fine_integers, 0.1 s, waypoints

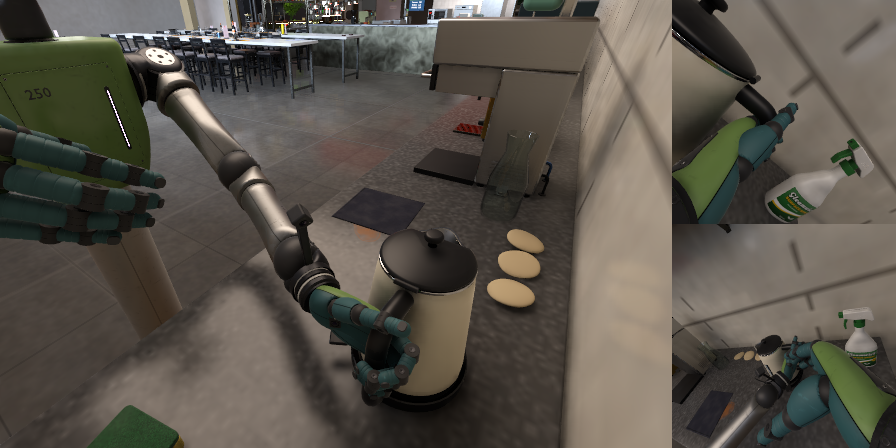R 579 -161 357, -1 85 -52, 100 -2 -6, 96, tips 15 -12 123, 21 106 124, 4 106 125, -13 107 122, -28 104 102. L 811 -131 164, 39 -92 -2, -92 -39 0, 0, tips 70 -92 81, 23 -80 105, 5 -57 87, -12 -54 83, -32 -70 91. Camera 888 -273 470, -44 70 -56, 85 53 -1
57916,-16055,35741,-16308,-15509,-8525,9600,1492,-1203,12307,2112,10564,12424,394,10632,12532,-1256,10668,12163,-2813,10436,10223,81116,-13072,16401,15205,-10038,14871,0,7021,-9186,8067,2288,-7966,10490,502,-5663,8654,-1215,-5377,8309,-3208,-7000,9136

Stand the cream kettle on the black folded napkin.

57837,-16045,35764,-16309,-15508,-8534,9600,1492,-1201,12307,2112,10562,12425,393,10631,12533,-1256,10666,12164,-2813,10435,10223,81124,-13211,16376,15362,-10148,14585,0,6436,-9594,7939,2287,-7211,9993,516,-5659,8643,-1210,-5330,8251,-3085,-6473,8661
